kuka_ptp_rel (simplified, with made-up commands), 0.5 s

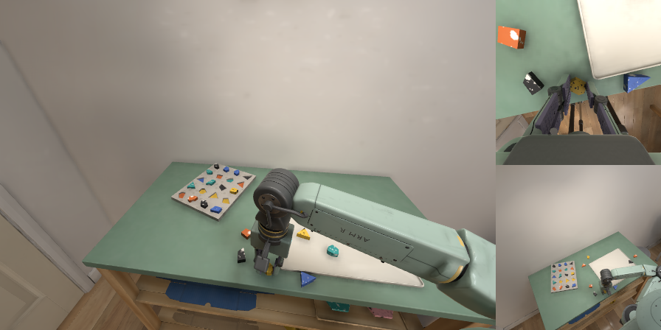R joints 77 100 -70 143 -68 94 -96, 501 -14 26, 0 0 -100, -27 -96 0, 27. Torso joints 581. Base. Camera 245 10 492, 84 10 -54, 11 -99 0

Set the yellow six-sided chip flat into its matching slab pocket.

PTP_REL {A1 -1.98, A2 2.79, A3 5.37, A4 -3.88, A5 5.54, A6 2.40, A7 0.48}
GRIP(21.1)
